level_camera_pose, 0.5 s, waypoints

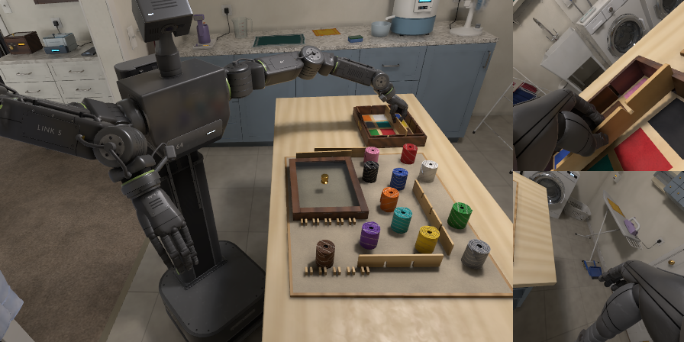R -174 453 409, 0 100 0, 65 0 -76, 81, tips 13 -10 103, 18 89 104, 3 90 105, -11 90 102, -24 88 86. L 536 674 1230, 0 100 -2, -100 0 5, 0, tips 11 -34 104, 20 -45 105, 5 -45 104, -9 -37 47, -18 -35 43. Base. Camera 723, -4 59 81, 100 7 0
R456613352500600500565500424081t500500500i500500500m500500500r500500500l500500500 L634668557500600498400500505000t500500500i500500500m500500500r500500500l500500500 B500500500

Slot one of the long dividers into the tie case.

R457613352 L634673558500600498400500505000t505473486i497513494m499513492
